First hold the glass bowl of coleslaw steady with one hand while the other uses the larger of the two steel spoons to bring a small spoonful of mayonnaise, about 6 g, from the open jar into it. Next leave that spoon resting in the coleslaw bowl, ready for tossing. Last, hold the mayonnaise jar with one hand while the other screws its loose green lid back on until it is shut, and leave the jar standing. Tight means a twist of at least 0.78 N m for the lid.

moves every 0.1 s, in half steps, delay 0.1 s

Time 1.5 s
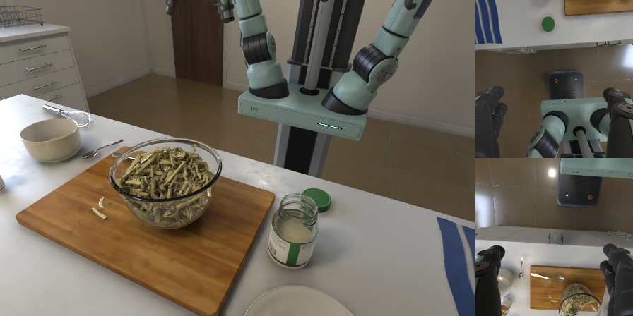C534 R476524465500600500591500459152t500408677i515590678m485590678e492470550 L575508429500600500409500541152t500592677i515409678m485409678e641467481

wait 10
R499502498500506500500t500504500i500497500m500497500 L498502499501500502500t500496500i500504500m500504500
R496506495500514500500t500507500i500493500m500493500 L495504495501502504500t500493500i500508500m500508500
R493512490498524501500t500510500i500490500m500490500 L488506489502504508500t500490500i500510500m500510500
R492516486498534501500t500510500i500490500m500490500 L483510484503504512500t500489500i500510500m500510500
R488522480498544499500t500509500i500490500m500490500 L480514481504506515500t500491500i500510500m500510500
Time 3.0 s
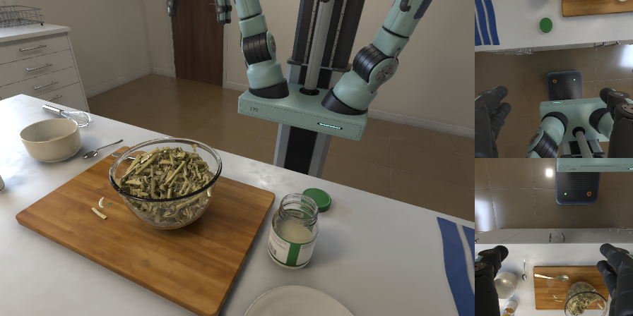C534 R475526463500600499585500448142t500417677i515581679m485581679e492470549 L573509428496600501410496542142t500583677i515419678m485419678e641467481

R485526477498554499500t500507500i500489500m500489500 L477516477507508519500t500493500i500510500m500510500
R482528474496560501500t500506499i500490499m500490499 L474518474506508521500t500494500i500511500m500511500
R484530471496562501500t500506499i500490499m500490499 L470520473506508521500t500494500i500511500m500511500
R484530473496564499500t500506500i500490500m500490500 L470520475506508521500t500494500i500511500m500511500
R482530474496564499500t500507500i500489500m500489500 L470520475506508521500t500493500i500511500m500511500
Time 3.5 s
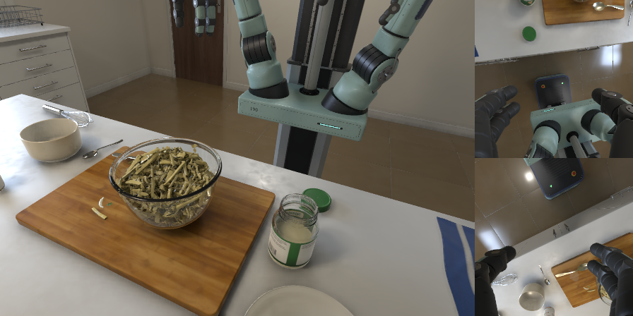C534 R471533456499600497549498413115t500428676i515566678m485566678e490471544 L566514422480598508415479548114t500572677i515435678m485435678e640468477

R482530474495564497500t500508500i500488500m500488500 L472520475504508522500t500492500i500511500m500511500
R482530474495564497500t500509500i500488500m500488500 L472518475504508522500t500492500i500511500m500511500
R484530473495564497500t500509500i500488499m500488499 L471518473505508524500t500491500i500511500m500511500
R484530473496564499500t500509500i500488493m500488493 L471520473505508524500t500491500i500512500m500512500
R484530473495564497500t500509500i500488488m500488488 L471522473502508522500t500491500i500512500m500512500
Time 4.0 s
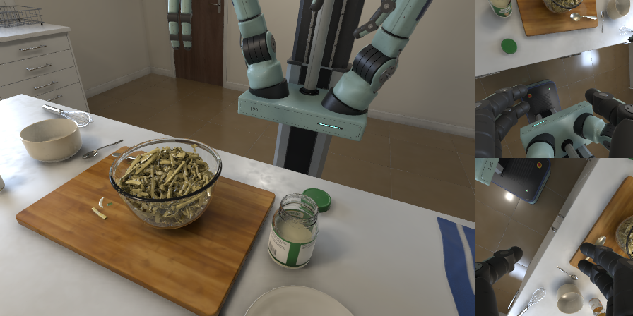C534 R466541449499600494492494400085t500440677i515548677m485548677e488472539 L557519415462591515425461553086t500560677i515451678m485451678e638469473

R484530473495564497500t500509500i500489485m500489485 L472520475502506522500t500491500i500512500m500512500
R482530474495562497500t500509497i500490488m500490488 L470520475504506522500t500491500i500512500m500512500
R482530474495562495500t500510492i500491493m500491493 L472520475505506524500t500490500i500512500m500512500
R482530472495564495500t500511488i500490498m500490498 L472520475503508524500t500489500i500512500m500512500
R482530474495564495500t500511485i500494500m500494500 L472520475502506522500t500489500i500506500m500506500
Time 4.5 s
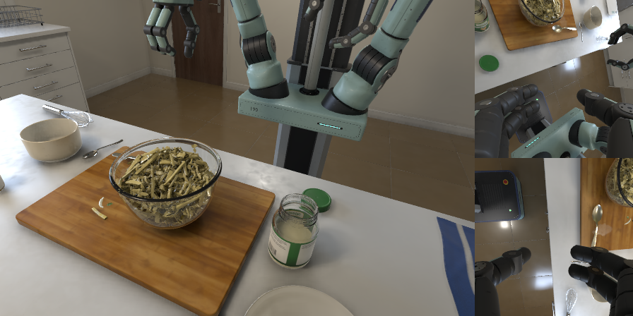C534 R462549442498600492439492421053t500456672i515531660m485531660e486474533 L550524408446582520438445555054t500546677i515469678m485469678e636471468

R484530473495564495500t500510489i500495500m500495500 L470522473502506522500t500489500i500506500m500506500
R482530474495564495500t500509494i500497500m500497500 L470522473500506523500t500489500i500504500m500504500
R484530473495564495500t500507499 L470520475501506525500t500488500
R484530473494564493500t500506500 L472520475501506525500t500496499i500503499m500503499
R482530474494562493500t500505500 L472522475502504522500t500488496i500510497m500510497
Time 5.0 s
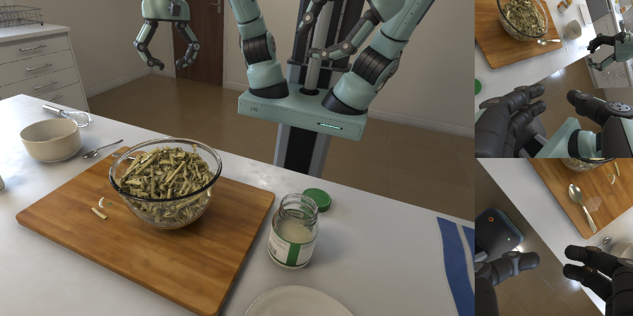C534 R457557435497599489405494469031t500470659i515524660m485524660e485476526 L541529402432569525454433558030t500529677i515477678m485477678e632474460

R482532472494562493500t500504499i500499499m500499499 L470522473502504522500t500497500i500501500m500501500
R482530474494564493500t500501500i500499500m500499500 L470520475502504522500t500495499i500503499m500503499
R484530473494564493500 L470520475501504525500t500501501i500496501m500496501
R484528473494562493500t500501500 L470522475501504525500t500500501i500497501m500497501
R484530473493562491500 L470522475501504525500t500501501
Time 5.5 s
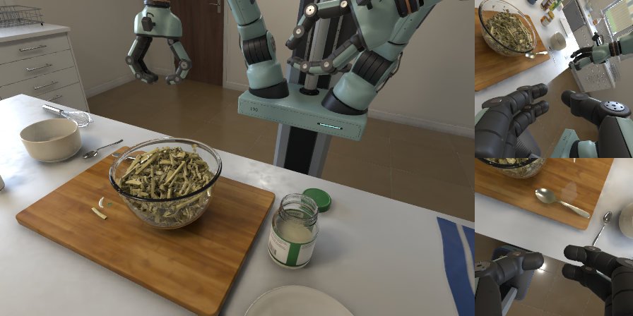C534 R453565428496599486403500526027t500474659i515523660m485523660e484479519 L533534395421553529471424559021t500523676i515480677m485480677e629480450

R482530474493564491500m500501500 L470522473500504523500
R482532474493564491500i500501500 L470520473500504523500
R482530474493564491500 L470520475500502523500
R484530471493562491500 L470522475501502525500
R484530473493562491500 L470522475499502525500
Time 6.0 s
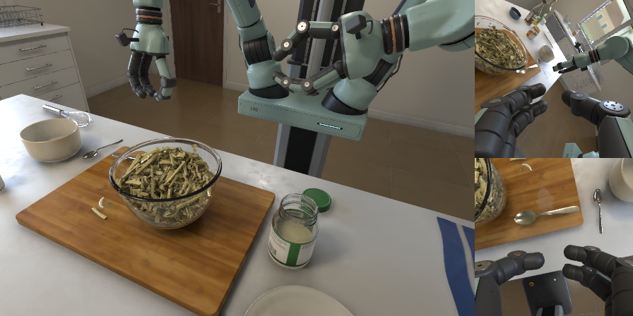C534 R448573420496599483433510574026t500475658i515524660m485524660e484483511 L525539388413536533489420559023t500524677i515478678m485478678e625488439

R482530474493562490500 L470522475498502523500
R482530474493562490500 L470520475500502523500
R482530474493562490500 L471520477500502523500
R484530473493564490500 L476518480499500519500
R484530473493562490500e498520470 L481514485500500515500
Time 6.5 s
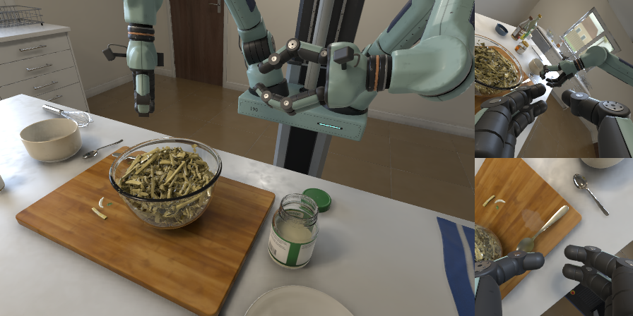C534 R444581413495598481485518597026t500475658i515524660m485524660e484487502 L517544382408517535508420560023t500524677i515478678m485478678e621499428

R485528475493560490500e496520472 L487508489501500510500
R483528476493558490500 L492506494500500508500
R488524479495550489500 L495504497
R491518484495540491500
R493512490496528495500
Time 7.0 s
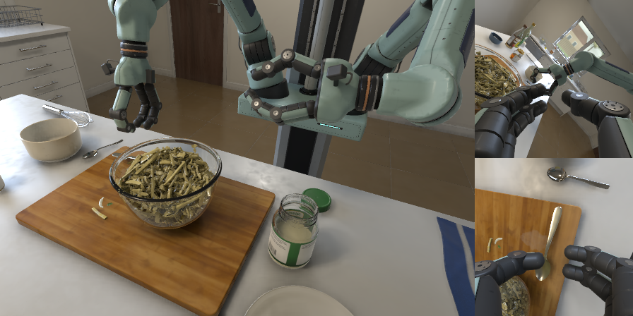C534 R440588407494598479536522591026t500475658i515524660m485524660e484492495 L514546380407510535514421560023t500524677i515478678m485478678e620503425

R494508493498518499500
R497504497
hold
hold
hold
R499506498
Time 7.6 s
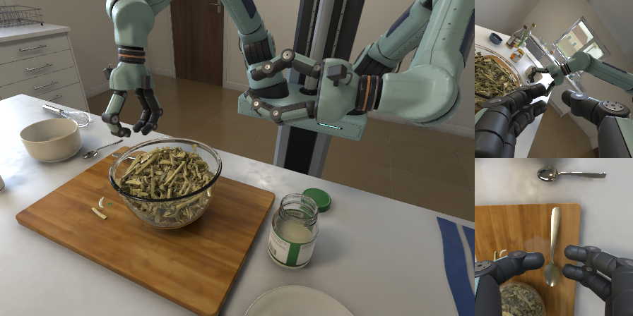C534 R439590406493597478546522586026t500475658i515524660m485524660e485493494 L514546380407511535513421560023t500524677i515478678m485478678e620503426

R496514495
R491524492
R489532491
R489538491
R489540491
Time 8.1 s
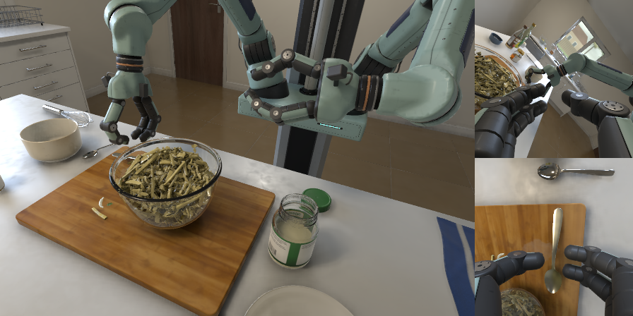C534 R437597404493597478546522586026t500475658i515524660m485524660e483497490 L514546380407511535513421560023t500524677i515478678m485478678e620503426

R491534492
R495530495
R498524499
R498522501
R500520500
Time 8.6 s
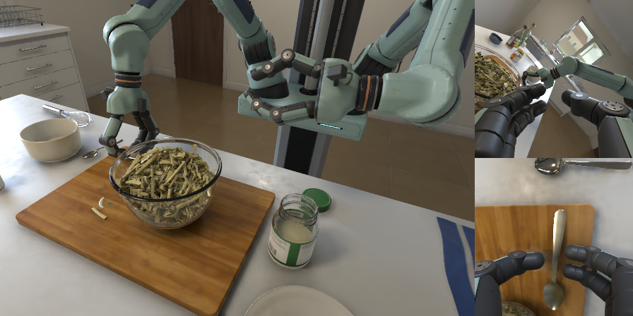C534 R435604402493597478546522586026t500475658i515524660m485524660e482500487 L514546380407511535513421560023t500524677i515478678m485478678e620503426

R500518500
R502514499
R500508500
R500504500
hold
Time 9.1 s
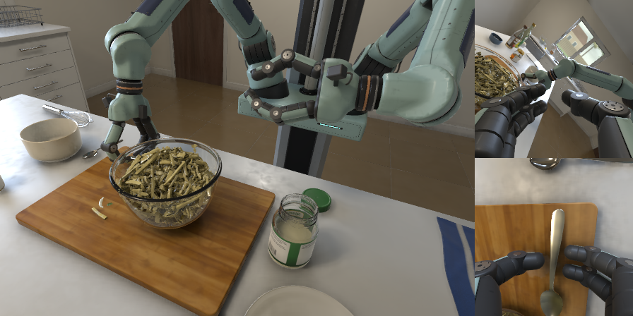C534 R435608402493597478546522586026t500475658i515524660m485524660e481502486 L514546380407511535513421560023t500524677i515478678m485478678e620503426

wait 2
R501504498t500503500i500496500m500496500
R503508497t500505500i500495500m500495500
R503508497i500495500m500495500
Rt500503500i500496501m500495500
Rt500503500i500496501m500495500
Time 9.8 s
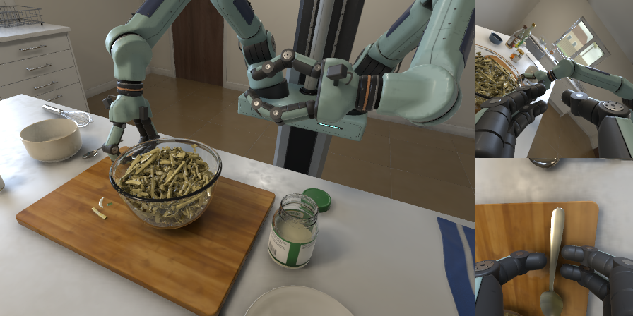C534 R436608402493597478546522586017t500479658i515519659m485519660e481502486 L514546380407511535513421560023t500524677i515478678m485478678e620503426

Ri500496501m500495500
Rt500503500i500496501m500495500
Rt500504500i500495500m500495500
Rt500504500i500495500m500495500
Rt500499500i500501500m500495500
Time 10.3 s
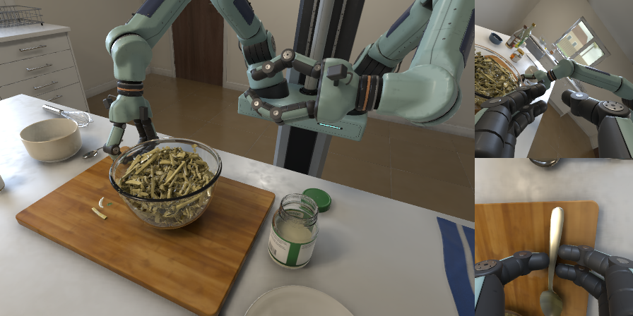C534 R436608402493597478546522586008t500483659i515514660m485512660e481502486 L514546380407511535513421560023t500524677i515478678m485478678e620503426

Rt500500499i500499499m500499499
R500504500t500508495i500493496m500494496
R501500502t500516490i500488494m500490493
R499494504t500519488i500485492m500486491
R498488509t500516490i500488494m500488493
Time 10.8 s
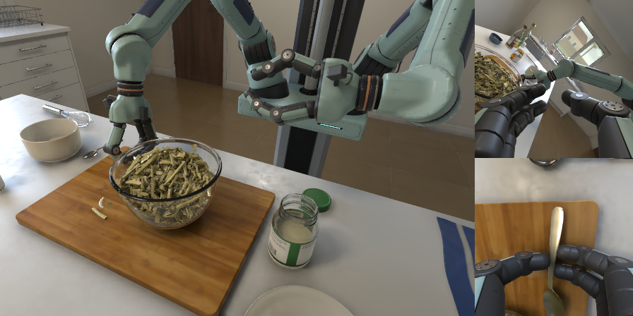C534 R436608402493597478546522586000t500488656i515509657m485508658e481502486 L514546380407511535513421560023t500524677i515478678m485478678e620503426

R499478511t500514492i500489495m500487493
R499472513
R498468515499500498500t500514492m500486493
R499466517i500488495
R498462515
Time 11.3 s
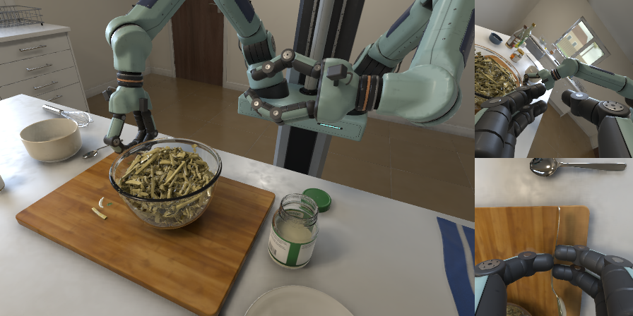C534 R436602405494597478546523586000t500489656i515509658m485508658e482497491 L514546380407511535513421560023t500524677i515478678m485478678e620503425

R501460510
R499462504
R501470502
R500482500
R500492500
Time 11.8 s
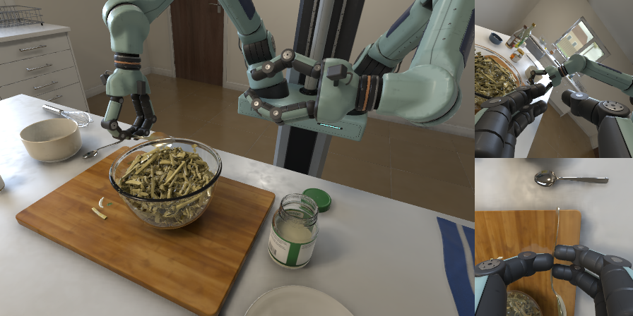C534 R435593407494597478546523586000t500489656i515508658m485507659e483494494 L514546380407511535513421560023t500524677i515478678m485478678e620503426

R500498500
hold
hold
R508494500499496498500
R516486498497492497500
R526478495495482495500e488488524
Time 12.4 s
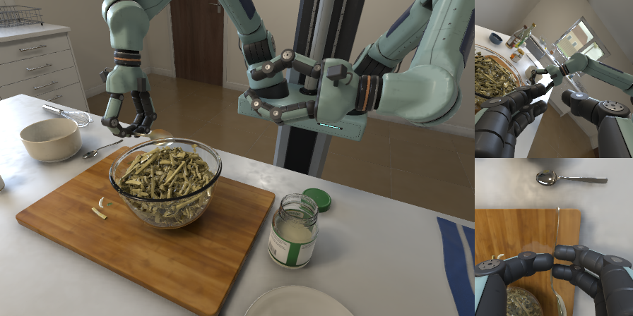C534 R437591407496597477544523587000t500489656i515508658m485507659e483493494 L514546380407511535513421560023t500524677i515478678m485478678e620503426

R536472494490472493500
R546464493486462487500
R554460491481454485500
R557460490477446484500
R557462490473442485500
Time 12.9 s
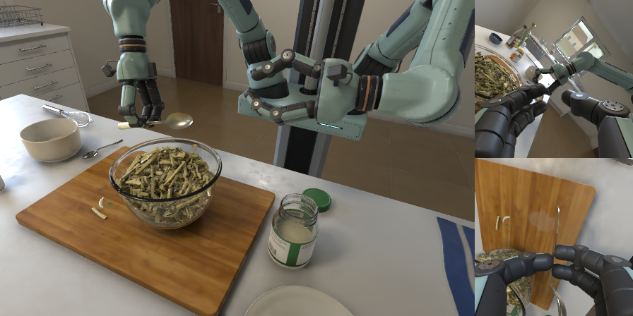C534 R450582404516593466514532594000t500489656i515508658m485507659e477490504 L514546380407511535513421560023t500524677i515478678m485478678e620503425

R555464490466442485500
R557466490465442485500
R555468490461444486500
R557470490457446487500
R557472490453450488500
